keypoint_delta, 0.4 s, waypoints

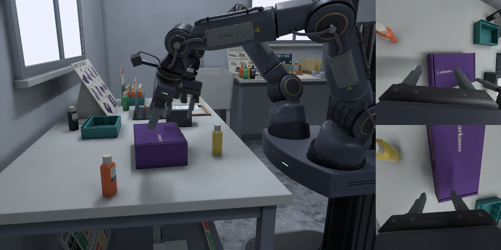R -32 237 1006, -21 98 -8, -96 -22 -17, 63. L -96 192 792, -37 88 31, -4 -35 94, 83. Base. Camera 353, 0 27 96, 100 0 0

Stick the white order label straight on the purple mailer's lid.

R539494630471500476475480482 L526501491501501472491468591 B500500500
